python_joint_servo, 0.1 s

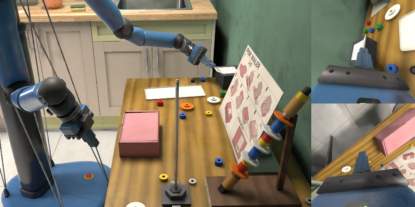R joints 30 -1 119 27 -112 -16, 422 -304 134, 26 33 -91, 0 94 34, 0. L joints 47 29 47 74 -66 15, 617 511 94, 87 -35 -34, -43 -23 -87, 1. Torso joints 637. Base. Camera 920 -1081 753, -31 82 -48, 94 34 -2
right.servo_j([0.520, -0.018, 2.085, 0.468, -1.958, -0.271])
right.gripper.move(0.000)
left.servo_j([0.828, 0.510, 0.815, 1.291, -1.157, 0.259])
left.gripper.move(0.001)
torso.move(0.637)
base.move(0.000, 0.000, 0.000)

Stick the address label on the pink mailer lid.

right.servo_j([0.518, -0.018, 2.086, 0.467, -1.958, -0.269])
left.servo_j([0.830, 0.508, 0.822, 1.280, -1.159, 0.272])
left.gripper.move(0.000)
base.move(0.000, 0.000, -0.001)
